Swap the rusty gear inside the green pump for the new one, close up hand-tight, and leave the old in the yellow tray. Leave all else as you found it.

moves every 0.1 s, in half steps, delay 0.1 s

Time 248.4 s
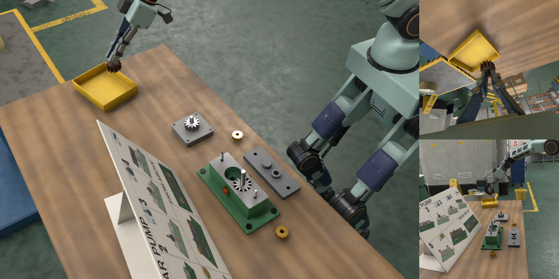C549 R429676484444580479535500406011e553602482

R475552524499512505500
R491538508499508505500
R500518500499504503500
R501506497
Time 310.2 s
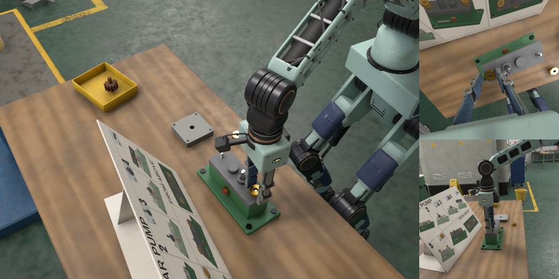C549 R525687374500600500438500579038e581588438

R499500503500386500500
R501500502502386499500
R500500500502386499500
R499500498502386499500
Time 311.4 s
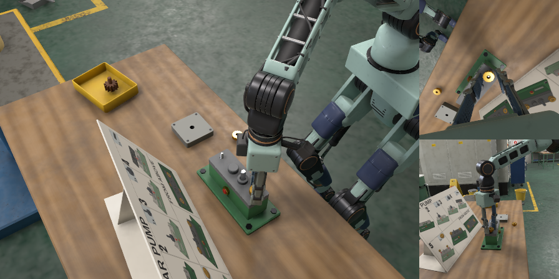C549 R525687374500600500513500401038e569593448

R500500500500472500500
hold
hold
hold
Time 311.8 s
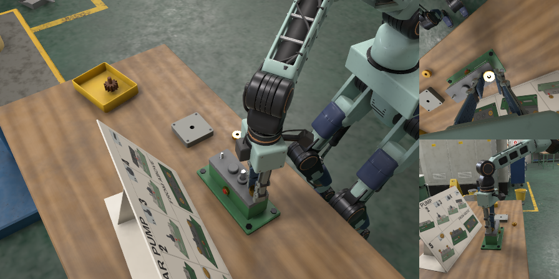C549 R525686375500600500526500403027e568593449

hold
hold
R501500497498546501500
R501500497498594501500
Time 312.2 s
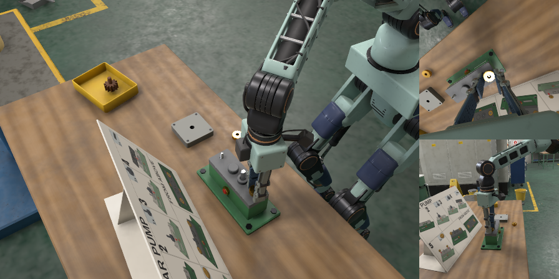C549 R525687375500600500513500401027e569593448

R501500497498610501500
R501500497498608501500
R501500497499610503500
R501498497499610503500e516490491
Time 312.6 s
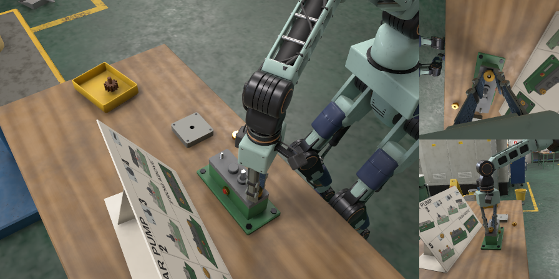C549 R525687375501600501435501424027e573591445

R501498497499608503500
R501498497499608503500
R502498496499610503500
R502498496498610504500
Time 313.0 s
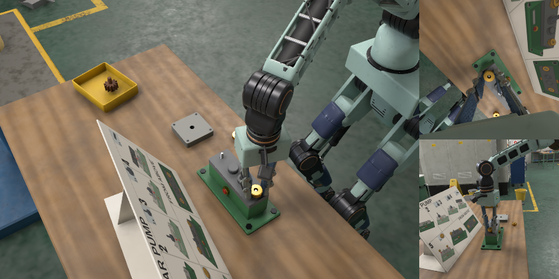C549 R525687375501600501400501497027e576590442

R502498496498610504500
R502498496499610503500
R502496496501610502500
R502496496499608503500
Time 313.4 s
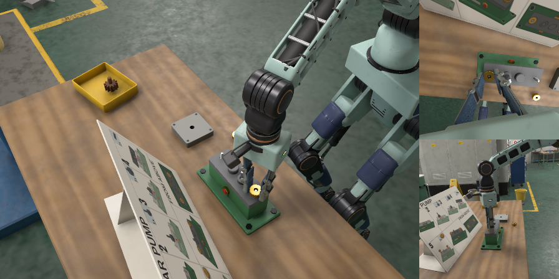C549 R525687375501600500431501572027e580589438

R502496496499610503500
R502496496501610502500
R502496496500608500500
R502496496500608500500
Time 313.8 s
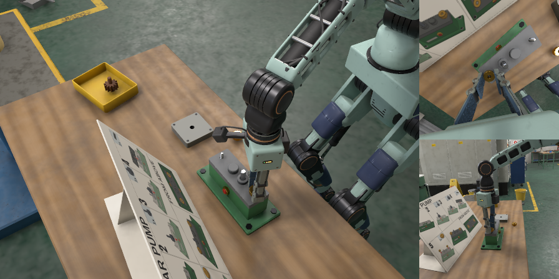C549 R525687375501600500507500600027e584588435

R504496495500608500500
R503496494500608500500
R503496494500594500500
R503496494500580500500
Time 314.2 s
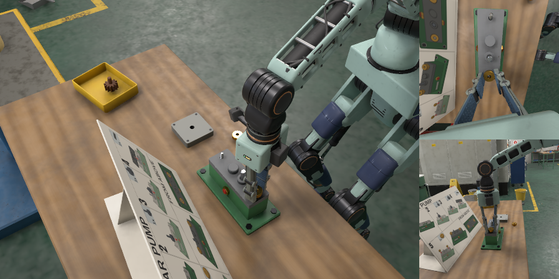C549 R525687375501600500576500565027e587589431

R503494494500562500500
R503494494500550500500
R503494494498536501500
R503494494498524501500
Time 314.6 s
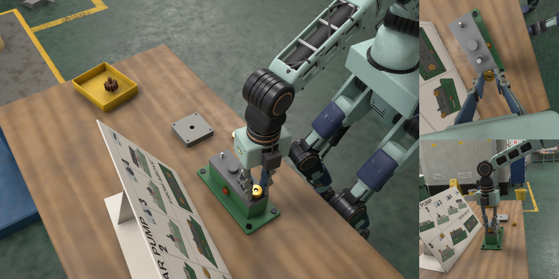C549 R525687375500600501594500533027e589589429

hold
hold
R500500500500500500500
hold
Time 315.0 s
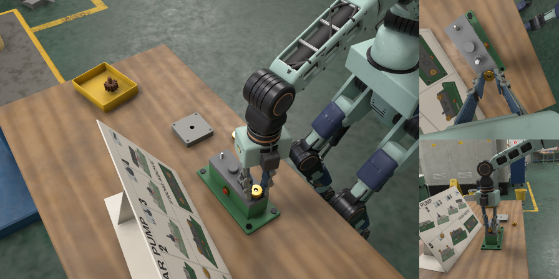C549 R525687375500600501596500529027e589589429

hold
hold
R502500499500500500512
hold
hold
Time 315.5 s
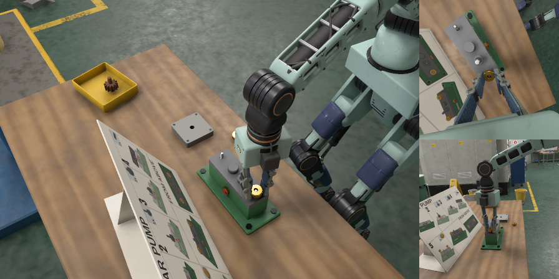C549 R525687375500600501596500529033e589589429

hold
R498498501500498500500
R500486500500490500500
R501472497500476500500
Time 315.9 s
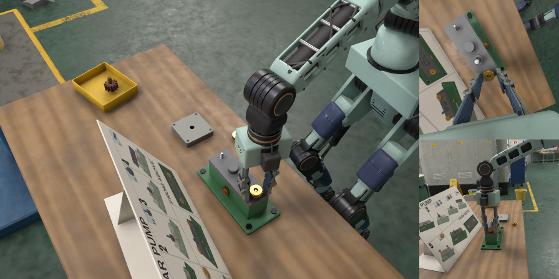C549 R525687375500600501595500530039e589589429

R502454499500454500500
R501442502500434500503
R497448515499430498503
R491466533499434498500
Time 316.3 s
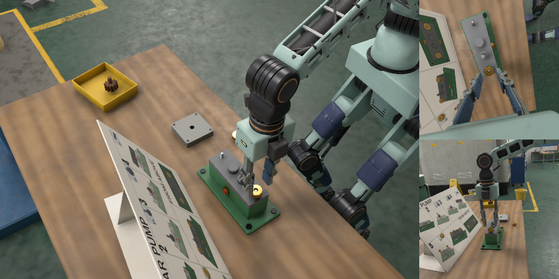C549 R525676375500600500577500564042e589585434

R487488556500426500500
R484500572500412500500
R481504583502404499500
R479506587502400499503
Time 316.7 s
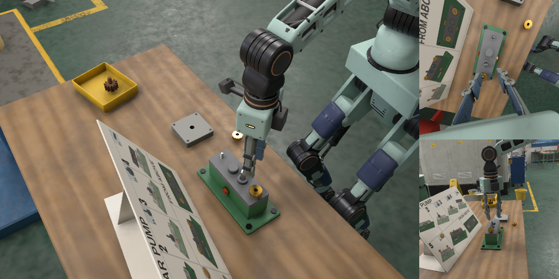C549 R522674388500600500526500596042e587578444

R482508587500398500500
R483510586500398500500
R487514584502398499500
R492522586502398499503
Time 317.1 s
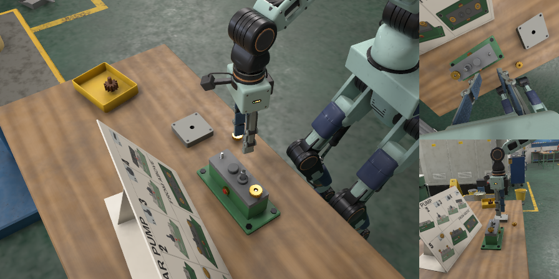C549 R518676407500600499451500587045e585573457

R498530583502400499500
R503538580502398499500
R505546576502398499500
R507552570502398499500
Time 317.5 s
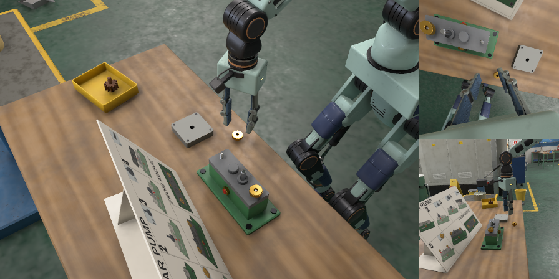C549 R517683425500600500404500527048e583571469

R503558549500406500500
R501564530500414500500
R501554513502434499500
R502536503502458499500
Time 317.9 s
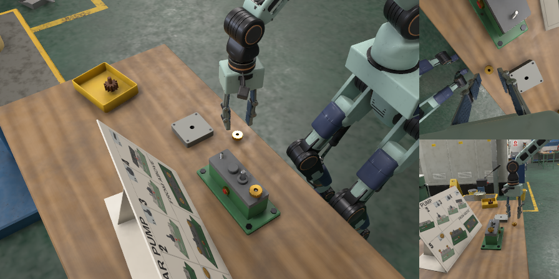C549 R518696435501600500408500460048e578574474

R499518498500478500500
R500506500
hold
hold
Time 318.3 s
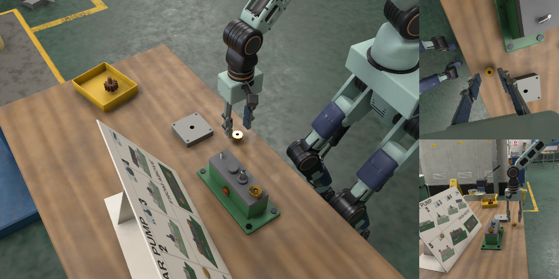C549 R518699435501600500415500448048e576575474

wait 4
R498500501
hold
hold
hold
R501516497500498500497
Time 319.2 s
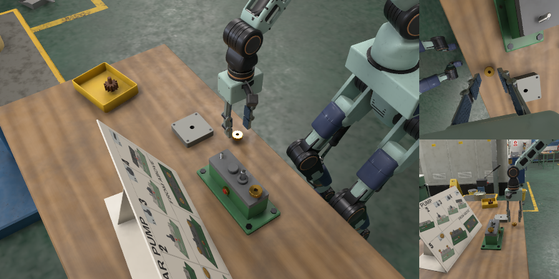C549 R518699435500600500415500448049e576575474

R500530496501498502494
R500532496
R501524497
R500514500
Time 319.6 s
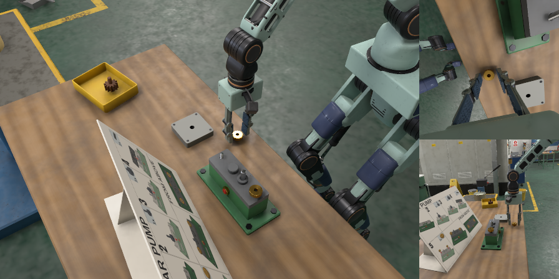C549 R518705434500600500415500447042e574577473

hold
hold
R500498500500500500460
R500500500500500500460
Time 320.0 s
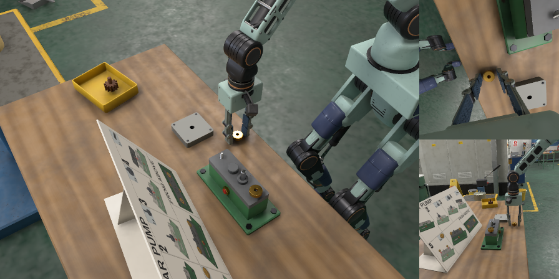C549 R518706434500600500415500447041e573578473

R500500500500500500460
hold
hold
hold
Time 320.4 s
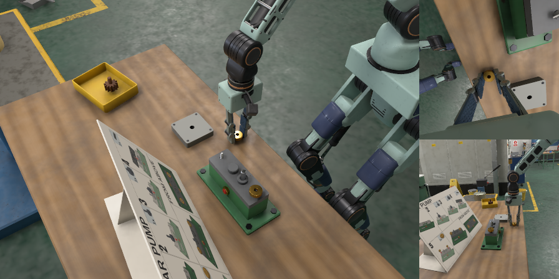C549 R518706434500600500415500447028e573578473

hold
hold
R500484500500492500500
R500464500500482500500
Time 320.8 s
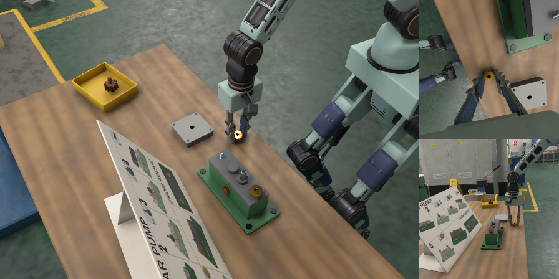C549 R518705434500600500416500445027e574577473

R502438499500468500500
R501418497499458498500
R496410489501452497500
R490414476502450499500
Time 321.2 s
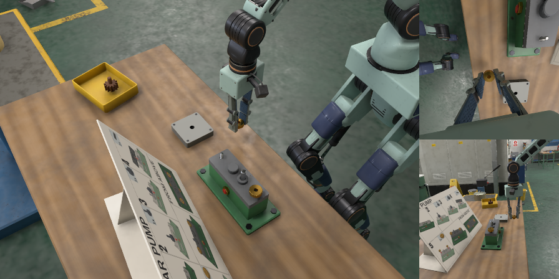C549 R518688433500600500436500423027e580572477

R480436449502450499500
R471458427500448500500
R465482409499446498500
R462496404500446500500
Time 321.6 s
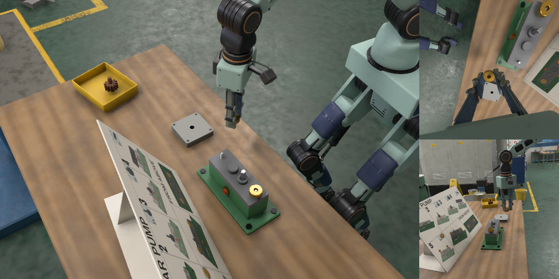C549 R512678418500600500472500404027e575576473

R465504414500452500500
R474506432498462501500
R485514458498472501500
R492520479499482503500
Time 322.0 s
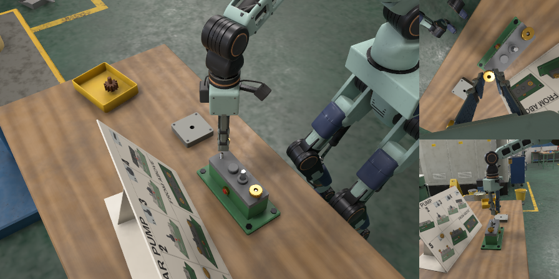C549 R507680403501600501502501400027e566587464

R496516493
R499504498500498500500
hold
R500500500
